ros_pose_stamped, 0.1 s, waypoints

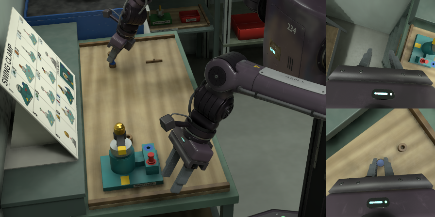R 458 -578 51, 36 -32 -88, -67 -74 0, 17. L 537 227 188, 46 0 -89, 0 -100 0, 45. Base. Camera 832 1047 1010, -26 -77 -58, -94 35 -3
right_pose: {position: {x: 0.4582, y: -0.5783, z: 0.0507}, orientation: {x: 0.903, y: -0.350, z: 0.232, w: 0.089}}
right_gripper: {position: 0.0168}
left_pose: {position: {x: 0.5365, y: 0.2266, z: 0.1882}, orientation: {x: 0.971, y: 0.001, z: 0.239, w: 0.000}}
left_gripper: {position: 0.0453}
base: {forward: 0.0000, left: 0.0000, turn_left: 0.000}

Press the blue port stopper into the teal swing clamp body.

right_pose: {position: {x: 0.4580, y: -0.5780, z: 0.0513}, orientation: {x: 0.904, y: -0.350, z: 0.229, w: 0.088}}
right_gripper: {position: 0.0004}
left_pose: {position: {x: 0.5365, y: 0.2267, z: 0.1882}, orientation: {x: 0.971, y: 0.004, z: 0.241, w: 0.002}}
base: {forward: 0.0003, left: 0.0006, turn_left: 0.000}
